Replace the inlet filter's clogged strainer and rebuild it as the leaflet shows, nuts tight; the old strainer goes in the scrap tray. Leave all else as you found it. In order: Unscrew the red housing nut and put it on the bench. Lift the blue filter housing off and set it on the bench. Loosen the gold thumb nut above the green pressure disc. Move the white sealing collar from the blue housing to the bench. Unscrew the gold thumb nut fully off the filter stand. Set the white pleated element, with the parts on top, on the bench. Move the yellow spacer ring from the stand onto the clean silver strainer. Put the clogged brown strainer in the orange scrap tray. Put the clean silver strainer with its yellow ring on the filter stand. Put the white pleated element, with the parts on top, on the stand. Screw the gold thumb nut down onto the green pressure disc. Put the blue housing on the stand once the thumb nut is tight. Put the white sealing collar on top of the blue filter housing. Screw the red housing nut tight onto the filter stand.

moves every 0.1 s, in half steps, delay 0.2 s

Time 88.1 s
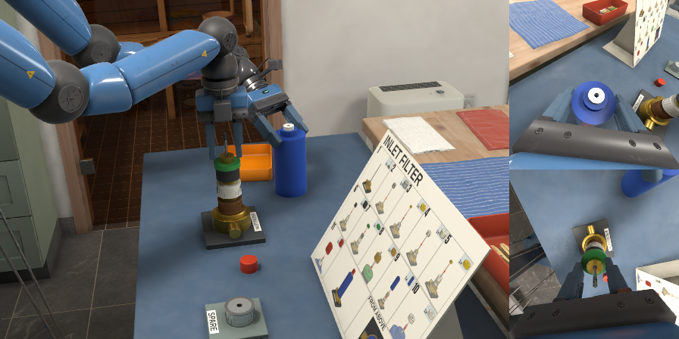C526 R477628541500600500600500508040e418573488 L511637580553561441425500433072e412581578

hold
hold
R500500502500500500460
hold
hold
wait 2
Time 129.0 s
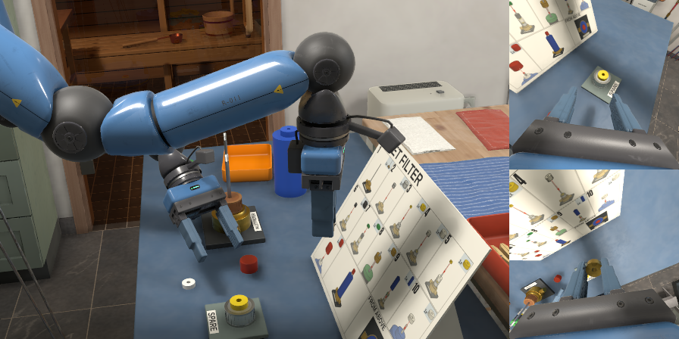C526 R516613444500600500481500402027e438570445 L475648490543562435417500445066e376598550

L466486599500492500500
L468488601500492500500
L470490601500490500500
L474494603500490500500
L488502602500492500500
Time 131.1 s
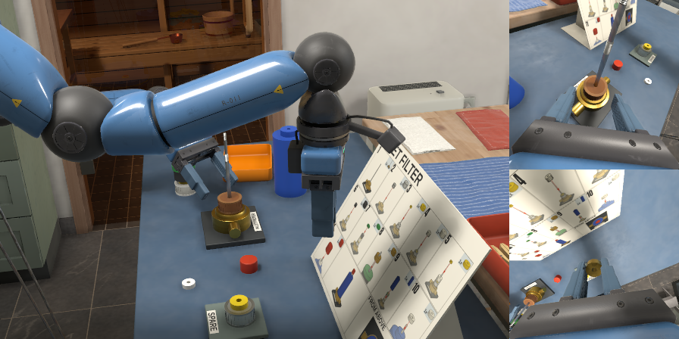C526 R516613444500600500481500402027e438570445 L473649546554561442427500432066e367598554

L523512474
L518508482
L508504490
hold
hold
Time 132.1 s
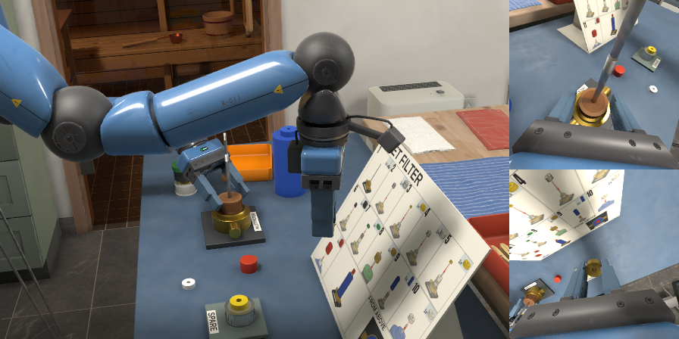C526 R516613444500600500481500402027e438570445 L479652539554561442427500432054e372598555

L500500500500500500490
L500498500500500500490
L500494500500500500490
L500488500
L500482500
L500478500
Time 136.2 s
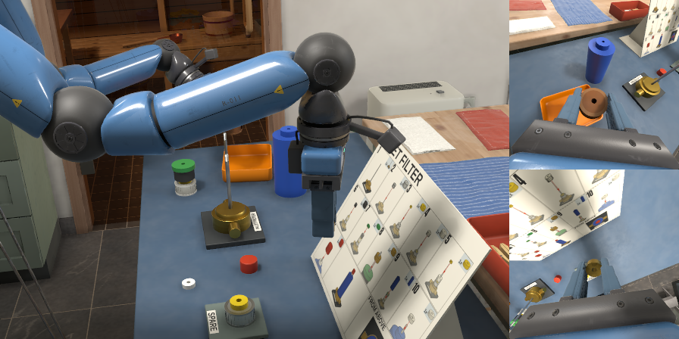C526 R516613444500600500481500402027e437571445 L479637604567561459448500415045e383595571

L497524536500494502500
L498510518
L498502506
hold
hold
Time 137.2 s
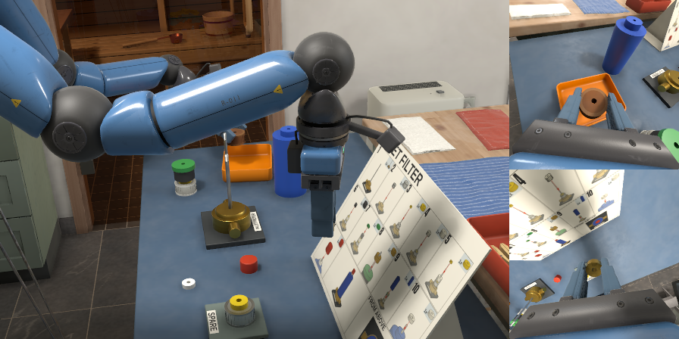C526 R516613444500600500481500402027e437570445 L482649614569562463453500412045e388592578

L518554488
L506536496
L500520500
L498508500
hold
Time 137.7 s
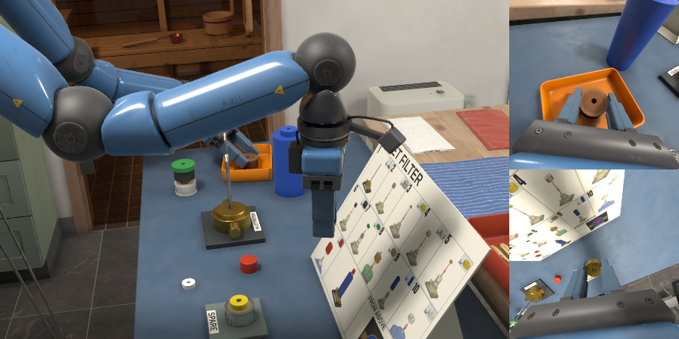C526 R516613444500600500481500402027e438570445 L488663610569562463453500412045e397587583

hold
hold
L502506498500500500510
L502506498500500500507
hold
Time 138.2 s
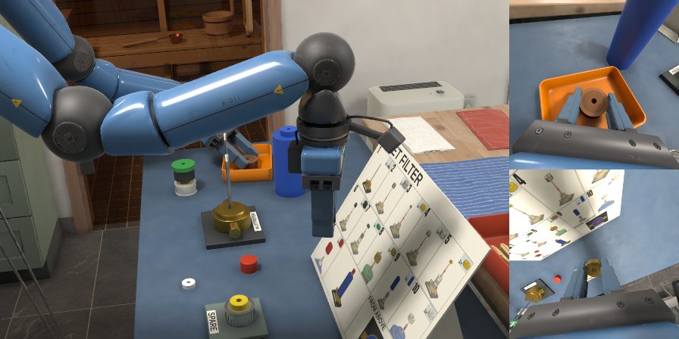C526 R516613444500600500481500402027e438570445 L488664610570562463453500412045e397587584

hold
L502498502
L500480502
L498464500
L494454492
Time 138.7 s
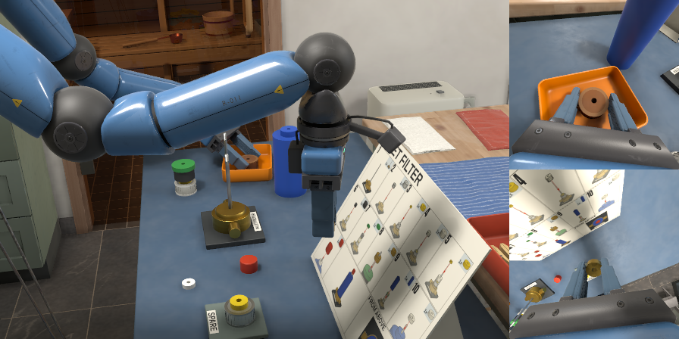C526 R516613444500600500481500402027e437571445 L488664610569562463453500412052e398586585

L490454482500502500514
L479464460500504500500
L469474439500506498500
L460482419500508498500
L456484407500510500500
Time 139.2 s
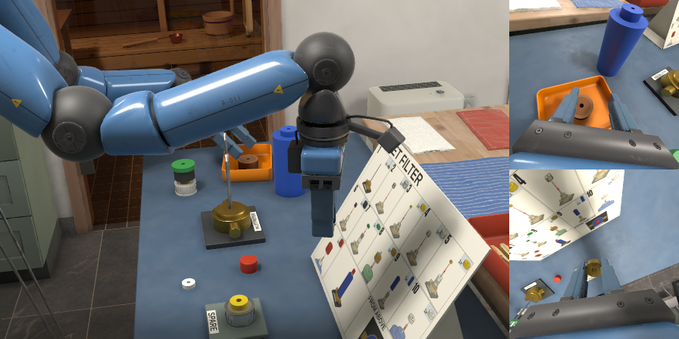C526 R516613444500600500481500402027e438570445 L484654604568562462451500413062e390592576

L456486399498510500500
L458488397498510500500
L462492399500512498500
L464496399500514498500
L468498397498514500500
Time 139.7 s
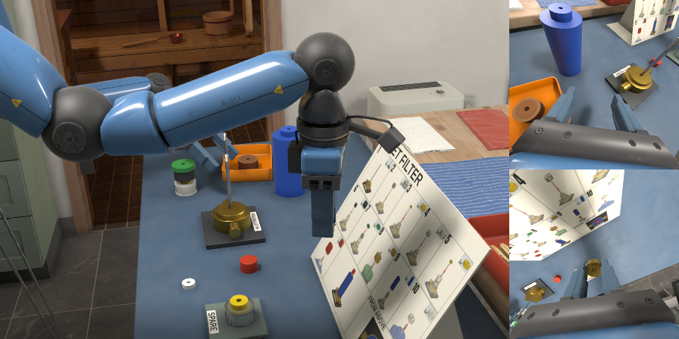C526 R516613444500600500481500402027e438570445 L473650578565562456444500417066e373598559

L472498395498514500500
L476500393498514500500
L480502394498514500500
L484506394500514500500
L490508394500516500500
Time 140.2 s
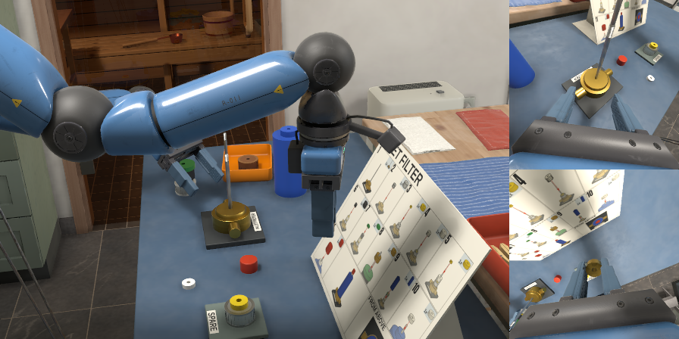C526 R516613444500600500481500402027e438570445 L465649549559562448434500425066e359598550

L496508392498516498500
L502510394498516500500
L508510394500516500500
L516510394500514500500
L522510396498514500500
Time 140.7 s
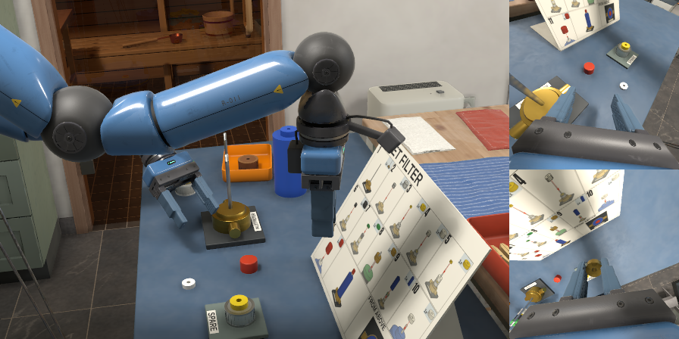C526 R516613444500600500481500402027e438570445 L464652520551562440424500435066e355598552

L528508397498514500500
L534506399500512500500
L540504401500510500500
L544502403500508500500
L544498409500508500500
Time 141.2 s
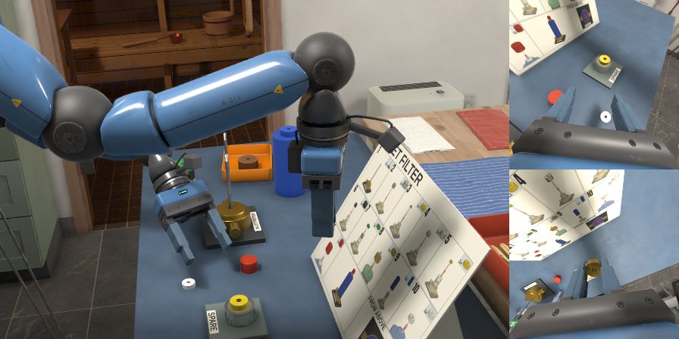C526 R516613444500600500481500402027e438570445 L471654491543562434417500445066e369598552

L538496425
L529494445500504500500
L521494462
L513496476
L506498486
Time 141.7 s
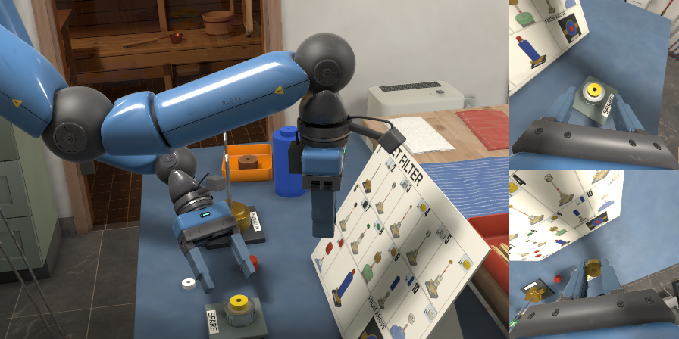C526 R516613444500600500481500402027e438570445 L481654471540562432414500450066e387595543

L504498492
L504498496
hold
L500498500
hold
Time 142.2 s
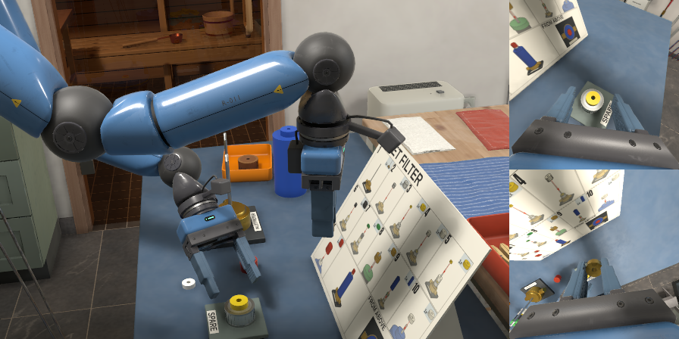C526 R516613444500600500481500402027e438570445 L482654468540562432414500450066e390594541

L500502500
L502512496
L504522492
L504534490
L506538488
L506532488
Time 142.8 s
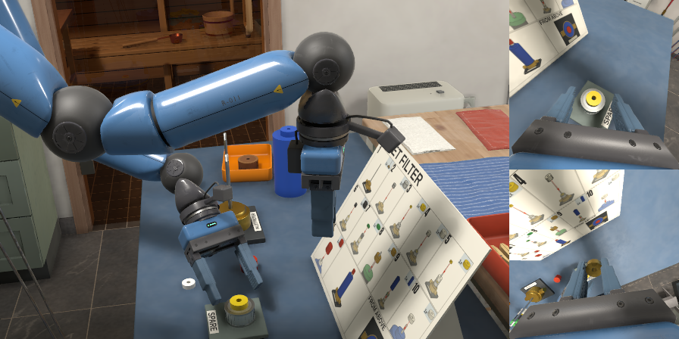C526 R516613444500600500481500402027e438570445 L483657467540562432414500450066e392593540

L506524490
L502512496
hold
hold
L498500500500500500473
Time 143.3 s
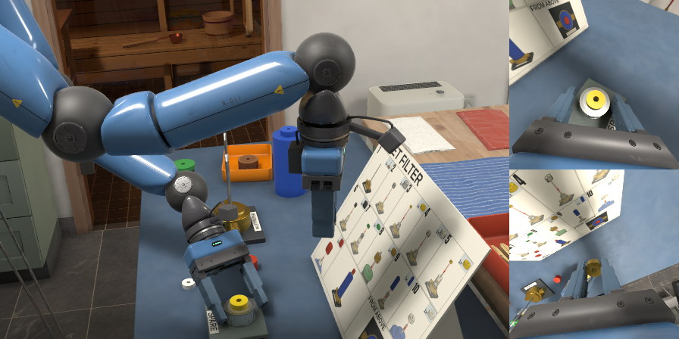C526 R516613444500600500481500402027e438570445 L485664464540562432414500450066e398590536

hold
L500500500
hold
hold
hold
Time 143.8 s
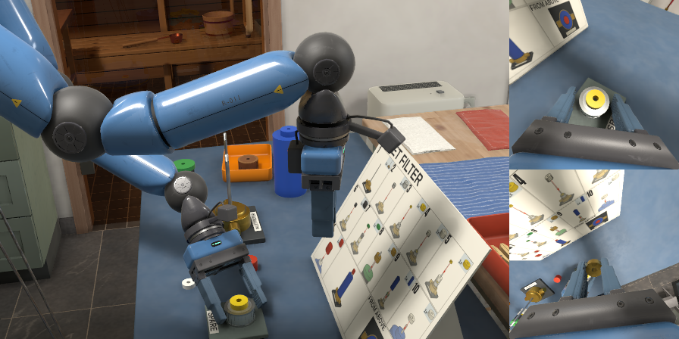C526 R516613444500600500481500402027e438570445 L484664464540562432414500450057e398590536

hold
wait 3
L500486502
L500472508
L500458522
L501448534
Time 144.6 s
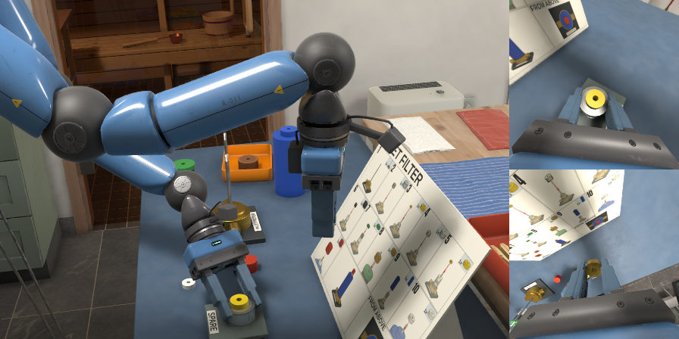C526 R516613444500600500481500402027e438570445 L485663464540562432414500450043e397591537

L503442544
L503440552
L503438558500498500500
L501438562500496500500
L501436566500496500500
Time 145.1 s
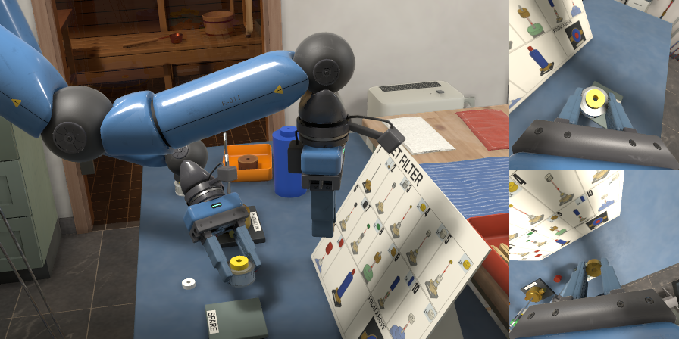C526 R516613444500600500481500402027e438570445 L485649474540562432414500450043e389594543

L499434568498496500500
L498432572500494500500
L496432578500492500500
L494432582500490500500
L492434586500490500500
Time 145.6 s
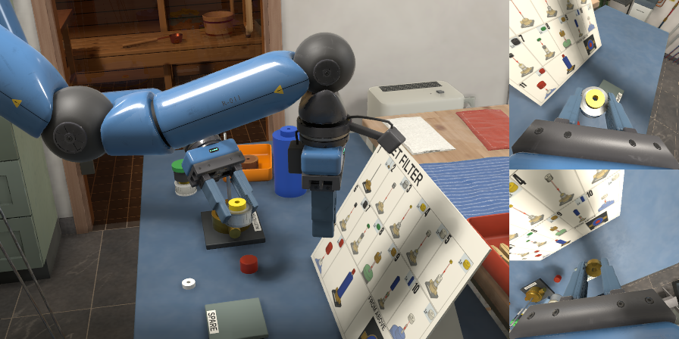C526 R516613444500600500481500402027e438570445 L485631493543562434416500446043e382597549

L490438590500488500500
L490444592500488500500
L488456592500488500500
L486468592500490500500
L486482580500492500500
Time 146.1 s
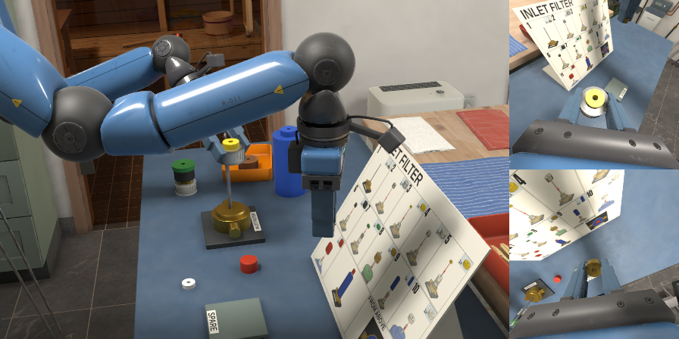C526 R516613444500600500481500402027e438570445 L483614517549562439422500437043e376598553

L491494562
L493502542500498500500
L495504528
L498504518
L500502510
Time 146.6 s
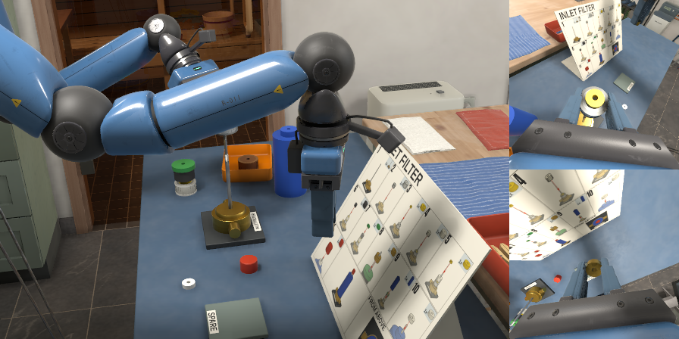C526 R516613444500600500481500402027e438570445 L479609537553562442426500432043e374598555

L500500504
hold
hold
L498504500
L498510500
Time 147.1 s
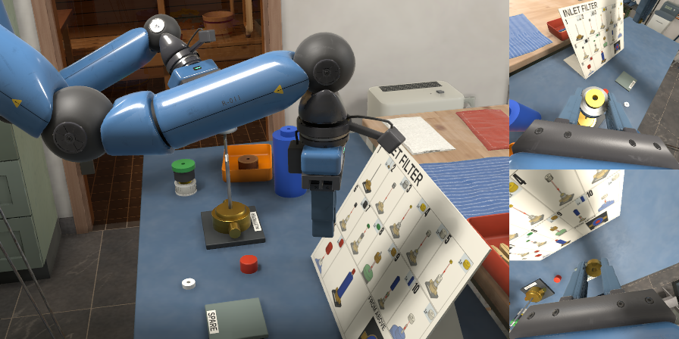C526 R516613444500600500481500402027e438570445 L479610539553562442426500432043e374598555

L500512500
L500512500
L498516500
L498520500500498500500
L500518500
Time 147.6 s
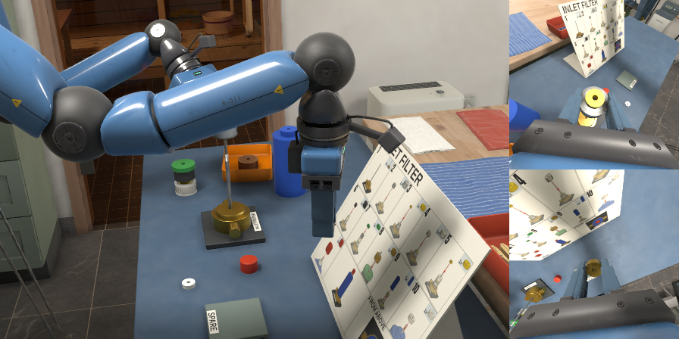C526 R516613444500600500481500402027e438570445 L479613539553562442426500432043e373598555

L500516500
hold
hold
hold
L498512500
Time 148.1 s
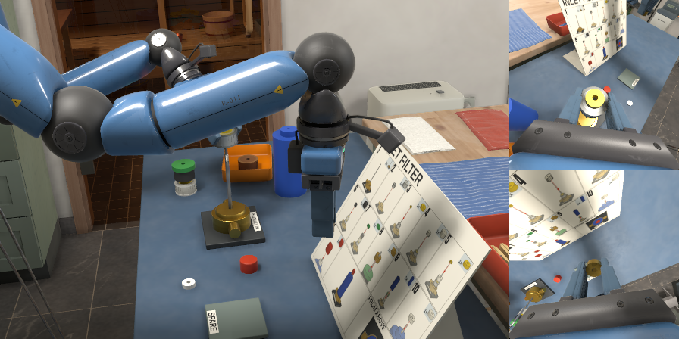C526 R516613444500600500481500402027e438570445 L479617539554562443427500432043e372598555

L498526500
L500530502
L500528502
L498526500
L498524500
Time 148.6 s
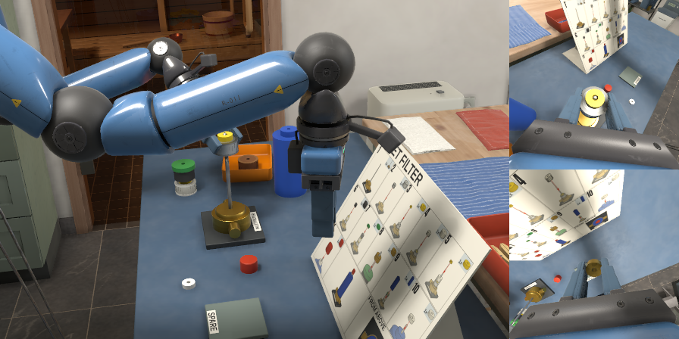C526 R516613444500600500481500402027e438570445 L479622539554562442427500432043e371598555

L500520500
L500516500
L500510500
hold
hold
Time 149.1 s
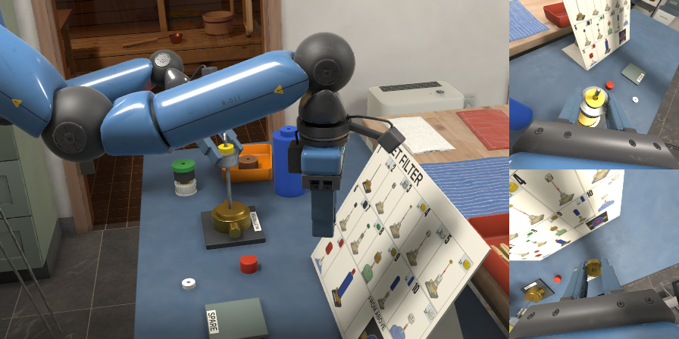C526 R516613444500600500481500402027e438570445 L479628539554562443427500432043e370598554

hold
L498514500
L500530500
L500538500
L500542500
L498544500
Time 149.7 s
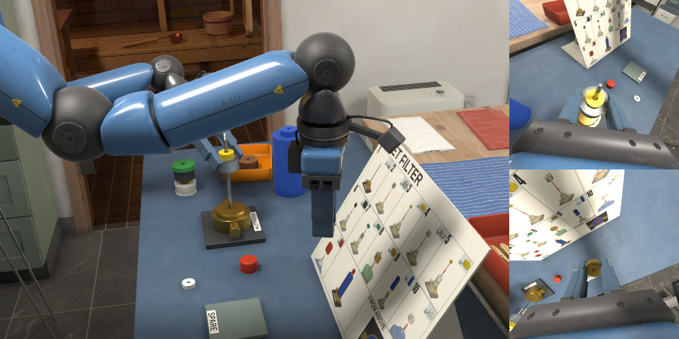C526 R516613444500600500481500402027e438570445 L479632539553562442427500432043e370598554

L498542500
L500542500
L500544500
L498544500
L498540500
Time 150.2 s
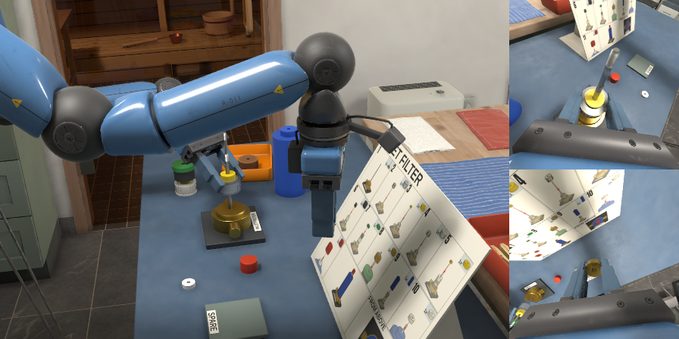C526 R516613444500600500481500402027e438570445 L479644539554562442427500432043e370598554

L500530500
L500520500
hold
hold
hold
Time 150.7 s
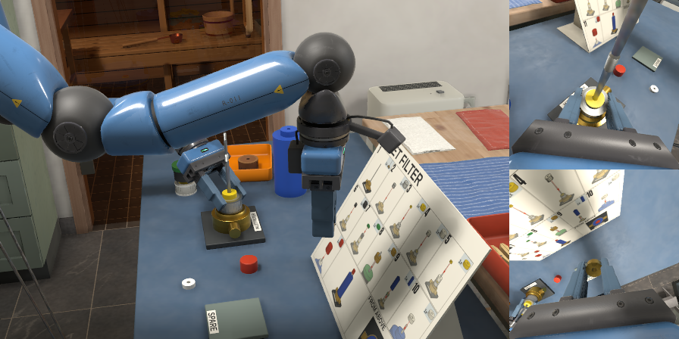C526 R516613444500600500481500402027e438570445 L479654539553562442427500432043e372598555

L498502500500500500519
hold
hold
hold
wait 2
L498496502
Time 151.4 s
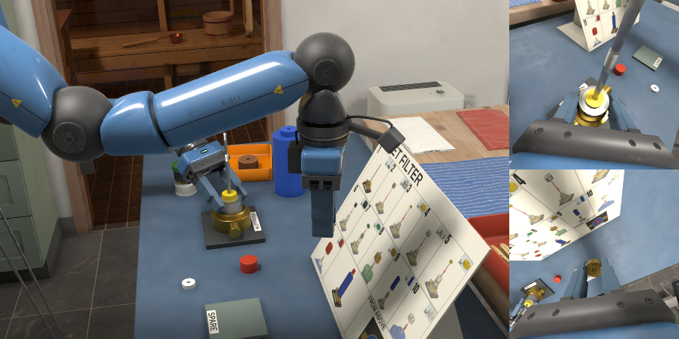C526 R516613444500600500481500402027e438570445 L479654539554562443427500432058e372598555

L490492512
L477488526500500500504
L463480545
L453474563
L448472577
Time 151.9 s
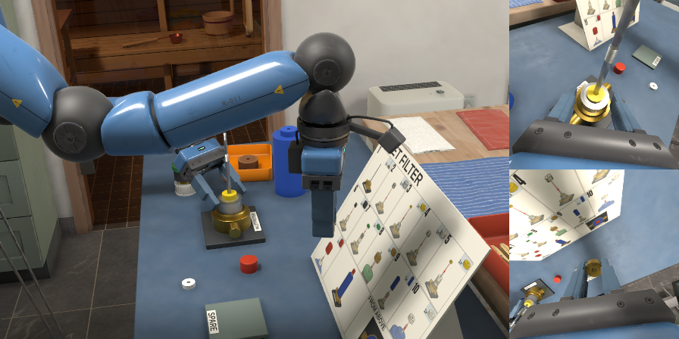C526 R516613444500600500481500402027e438570445 L477653542554562442427500432062e370598555

L450474583
L450478587500500500500
L450482587
L450486589
L450494589500502500500
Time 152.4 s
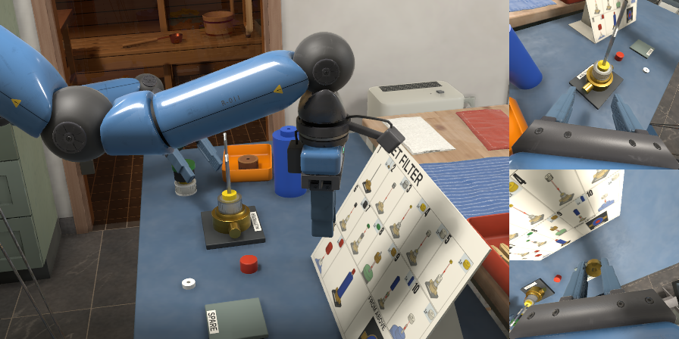C526 R516613444500600500481500402027e438570445 L463646563554561442427500432066e365598553

L446506587500504500500
L446520583500504500500
L453544569500504502500
L463560551502506502500
L473560531
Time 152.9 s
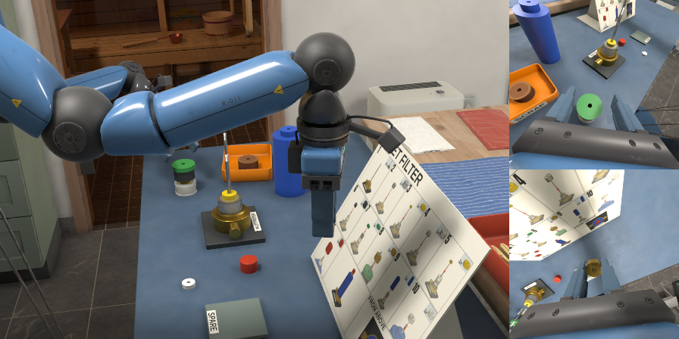C526 R516613444500600500481500402027e438570445 L449646586553561441426500433066e369598558

L484552518
L492540508
L496524504
L498514504
L498510502
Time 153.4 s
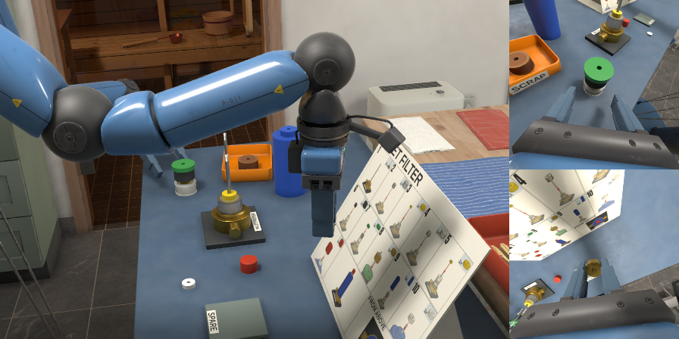C526 R516613444500600500481500402027e438570445 L443660594551561440424500435066e373597566

hold
L500500500
hold
hold
L508504490
